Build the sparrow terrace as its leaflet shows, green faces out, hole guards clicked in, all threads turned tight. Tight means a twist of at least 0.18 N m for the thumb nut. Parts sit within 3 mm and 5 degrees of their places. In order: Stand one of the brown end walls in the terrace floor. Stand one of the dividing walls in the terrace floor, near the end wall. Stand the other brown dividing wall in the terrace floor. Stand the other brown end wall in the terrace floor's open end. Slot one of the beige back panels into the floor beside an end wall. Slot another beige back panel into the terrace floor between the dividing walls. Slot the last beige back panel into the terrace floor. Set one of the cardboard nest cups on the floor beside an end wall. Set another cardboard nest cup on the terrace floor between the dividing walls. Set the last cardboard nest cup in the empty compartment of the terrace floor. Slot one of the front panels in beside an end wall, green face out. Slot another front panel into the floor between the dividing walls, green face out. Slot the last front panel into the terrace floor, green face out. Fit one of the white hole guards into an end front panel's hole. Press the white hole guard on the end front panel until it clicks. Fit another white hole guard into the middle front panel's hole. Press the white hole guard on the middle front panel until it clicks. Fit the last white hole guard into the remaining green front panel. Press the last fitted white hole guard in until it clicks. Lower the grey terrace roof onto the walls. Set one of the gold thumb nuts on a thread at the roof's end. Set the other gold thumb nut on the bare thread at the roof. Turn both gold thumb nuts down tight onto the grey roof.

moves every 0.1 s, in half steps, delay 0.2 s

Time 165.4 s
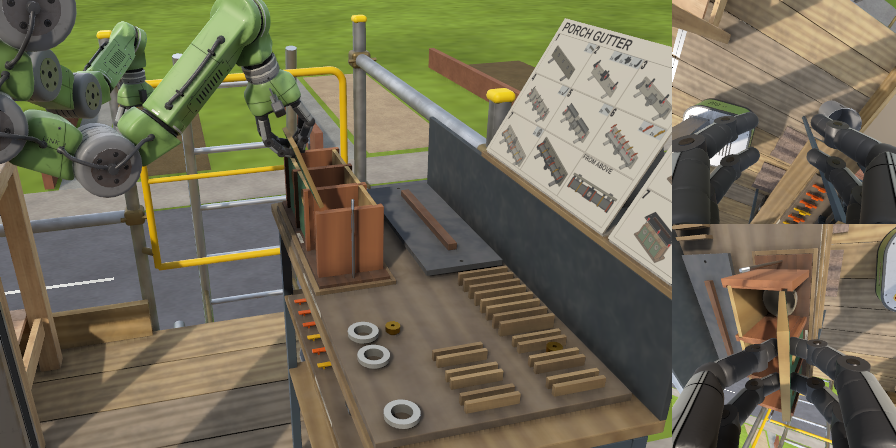C526 R478602544527592528408533479001t518492645i518509646m482509645r482492645e409589490 L369641679500600500575500566046t518531646i518469647m482469647r482531647e358592604

R500504494
R500502494498500499500
hold
R499500497496502500500
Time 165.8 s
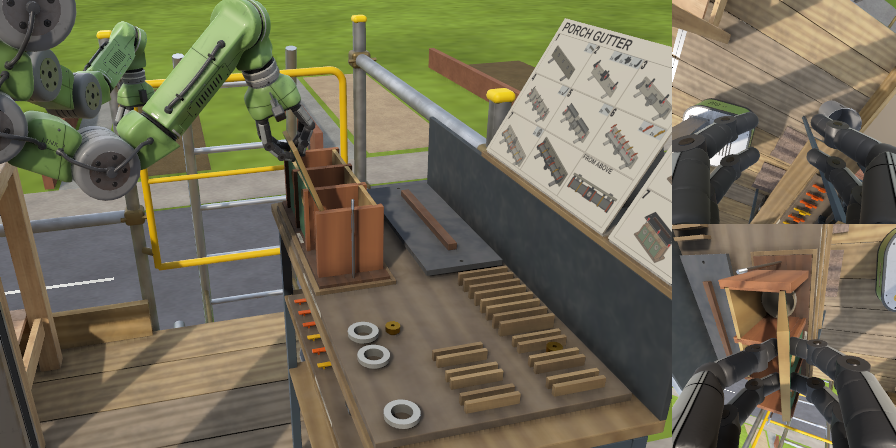C526 R478604543527592528408534479001t518492645i518509646m482509645r482492645e409590490 L369641679500600500575500566046t518531646i518469647m482469647r482531647e358592604

R499502502494502500500
R498502506496502498500
R498500506498502499500
R497500501
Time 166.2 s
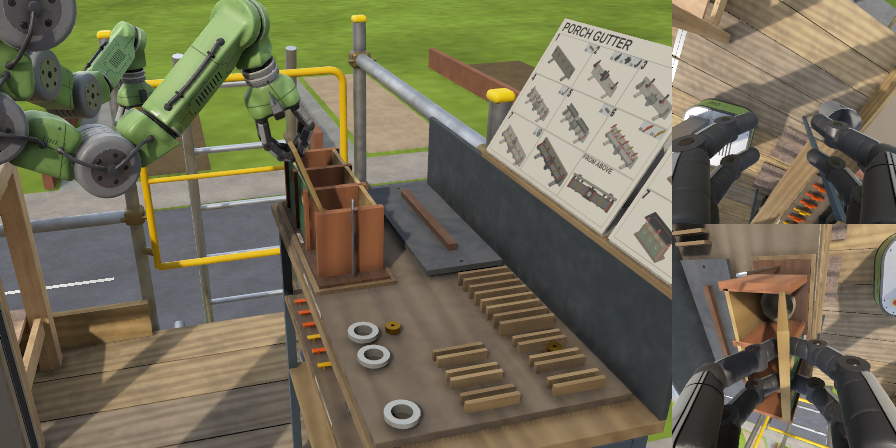C526 R478604544528593524408533478001t518492645i518509646m482509645r482492645e409589491 L369641679500600500575500566046t518531646i518469647m482469647r482531647e358592604

R497500497499500502500
R502500496499500508500
R509498499498500514500
R519498501496500520500
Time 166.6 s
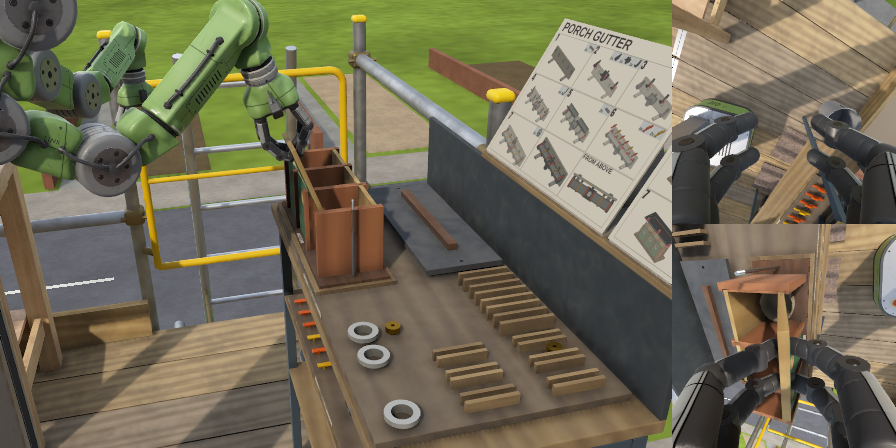C526 R477604544527593523408532479001t518492645i518509646m482509645r482492645e409589491 L369641679500600500575500566046t518531646i518469647m482469647r482531647e358592604

R527498503494500524500
R533500505494500526500
R536502506496500526500
R533504505496500524500
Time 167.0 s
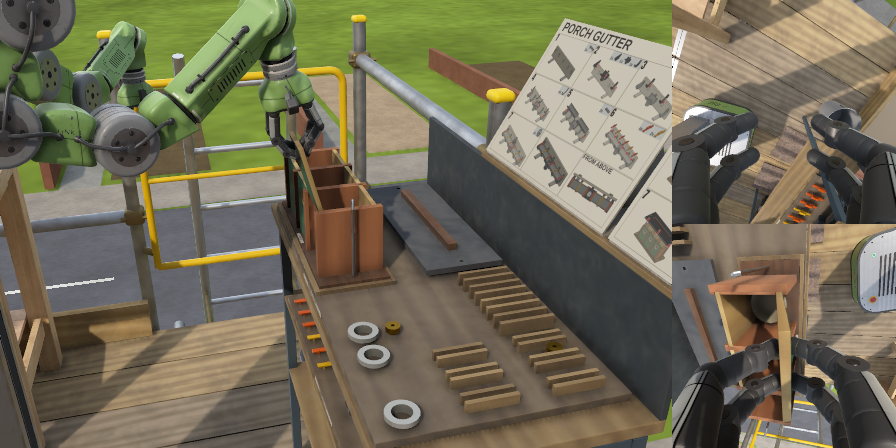C526 R482604545510598519404515478001t518492645i518509646m482509645r482492645e419580496 L369641679500600500575500566046t518531646i518469647m482469647r482531647e358592604

R527504503496500520500t501534475r500547459
R519502501497500512500
hold
hold
